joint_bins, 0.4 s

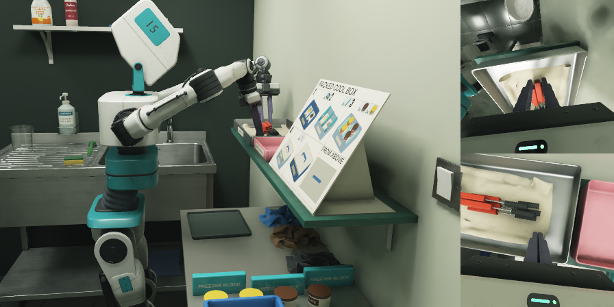R joints 122 25 -99 88 -74 84 -119, 527 -81 356, 29 8 -95, 3 -100 -8, 2. L joints 111 20 -93 41 -62 98 -64, 604 155 360, 1 -34 -94, 100 0 2, 25. Torso joints 401. Base. Camera 178 -1683 673, 14 96 -24, 99 -14 1

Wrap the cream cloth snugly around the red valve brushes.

128 128 128 128 128 128 128 0 130 126 129 122 128 131 126 60 128 128 128 128
